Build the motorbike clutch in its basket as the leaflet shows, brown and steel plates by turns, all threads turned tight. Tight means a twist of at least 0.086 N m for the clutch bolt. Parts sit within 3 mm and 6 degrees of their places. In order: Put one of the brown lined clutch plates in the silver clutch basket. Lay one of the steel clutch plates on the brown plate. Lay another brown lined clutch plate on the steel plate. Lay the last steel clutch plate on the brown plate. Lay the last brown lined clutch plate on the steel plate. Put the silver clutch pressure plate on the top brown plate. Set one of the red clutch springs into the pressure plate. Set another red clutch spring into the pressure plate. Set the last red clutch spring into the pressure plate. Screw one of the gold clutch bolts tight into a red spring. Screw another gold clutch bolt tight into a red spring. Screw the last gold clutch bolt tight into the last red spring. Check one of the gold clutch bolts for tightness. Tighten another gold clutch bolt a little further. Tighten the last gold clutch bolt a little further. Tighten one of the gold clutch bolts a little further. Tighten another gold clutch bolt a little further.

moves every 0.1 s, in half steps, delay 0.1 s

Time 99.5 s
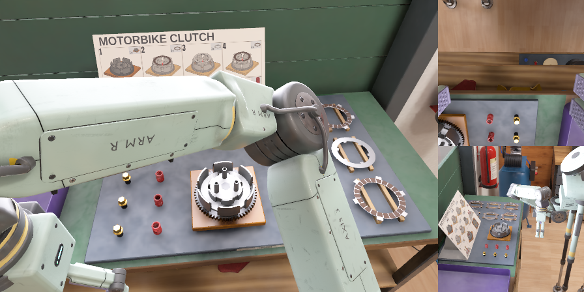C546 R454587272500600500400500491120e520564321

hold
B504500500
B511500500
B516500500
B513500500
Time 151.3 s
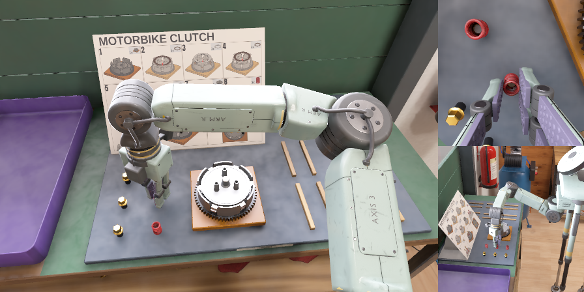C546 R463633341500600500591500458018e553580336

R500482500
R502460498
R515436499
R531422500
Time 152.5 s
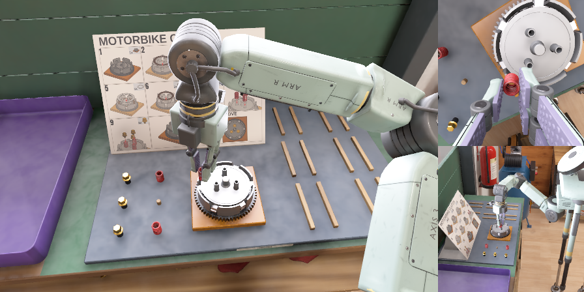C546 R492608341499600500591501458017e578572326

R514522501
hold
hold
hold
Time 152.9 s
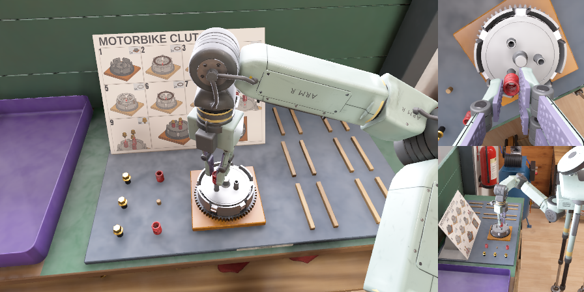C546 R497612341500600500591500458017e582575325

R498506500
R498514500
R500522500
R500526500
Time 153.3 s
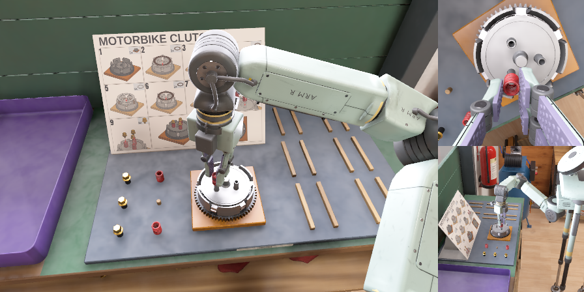C546 R497613341500600500591500458017e582576325

R500526500
R500524500
hold
hold
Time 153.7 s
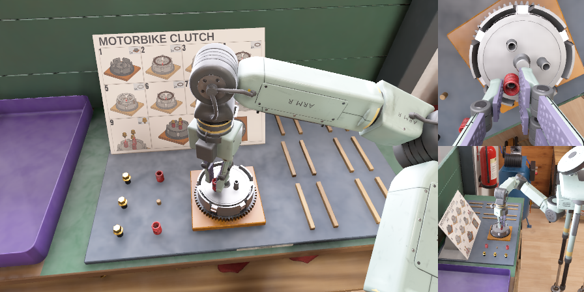C546 R497618341500600500591500458017e583578326

R500500500
hold
R500500500500500500510
R500500500500500500507
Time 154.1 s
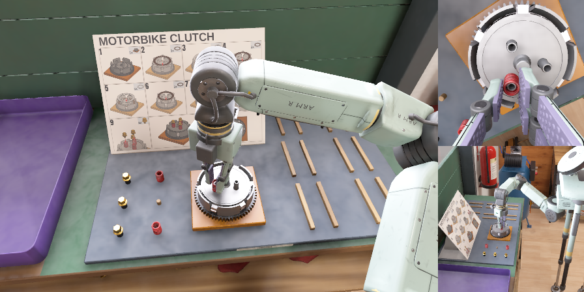C546 R497619341500600500591500458018e584578326

hold
hold
R500496500
R495476497
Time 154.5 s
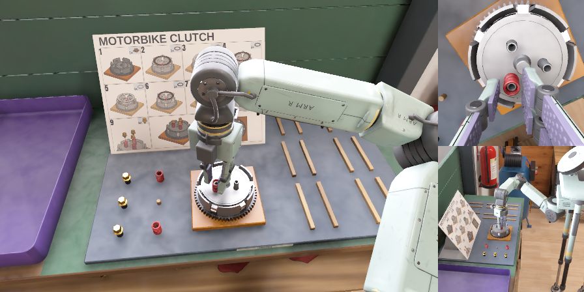C546 R497619341500600500591500458024e584578326

R484458490
R450468473
R421496457
R405522448e419486526
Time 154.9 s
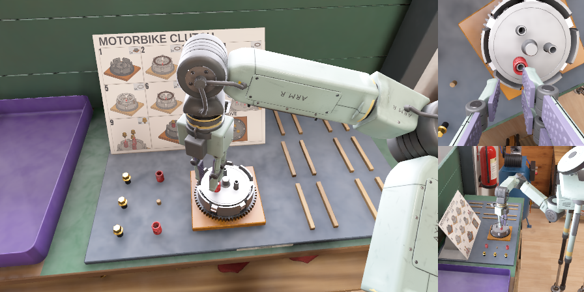C546 R490613337500600500591500458024e579574326

R405534448e417492526
R410542449e419506528
R419546455e421532535
R443548468e443544531
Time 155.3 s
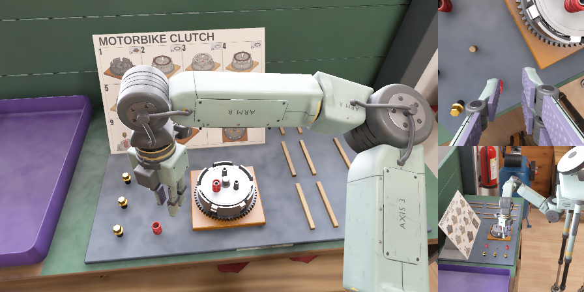C546 R471620327501600500591500458024e562572331

R467544481
R485526493
hold
hold
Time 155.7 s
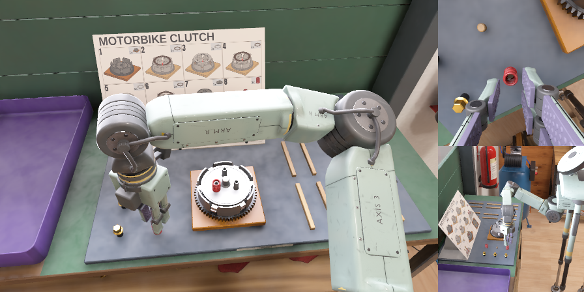C546 R465627323500600500591500458024e553578336

R500500500
R500502500
R502514502
R502526502
R502528502
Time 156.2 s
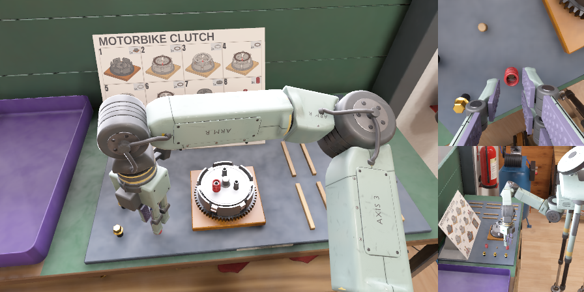C546 R465628323500600500591500458024e554579336

R500522500
R500512500
hold
hold
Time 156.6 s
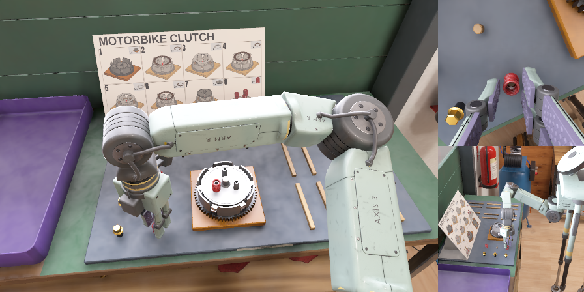C546 R465633323500600500591500458024e554580336

hold
R500500500500500500488
hold
hold
hold
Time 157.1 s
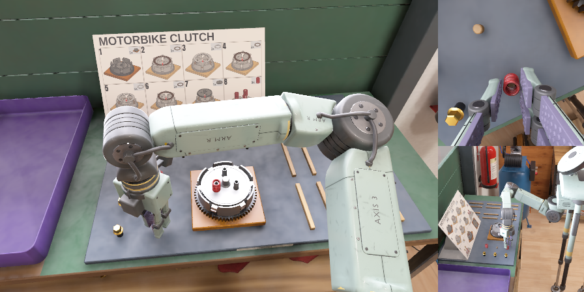C546 R465633323500600500591500458018e554580336

hold
hold
R500490500
R500470500
R507448506
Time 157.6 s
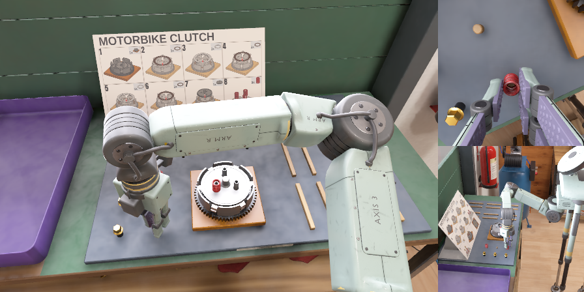C546 R465632323500600500591500458017e554580336

R521432515
R541428531
R559436543e550492486
R571452553
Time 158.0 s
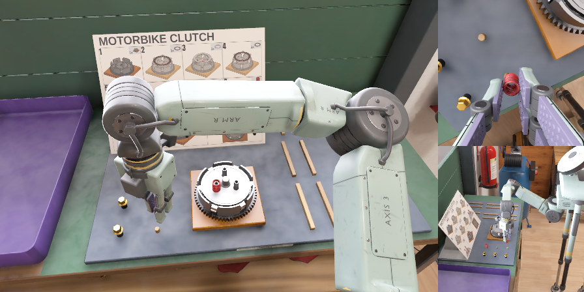C546 R469620326500600500591500458017e558575334

R578462559
R578470559
R580472559
R580480557
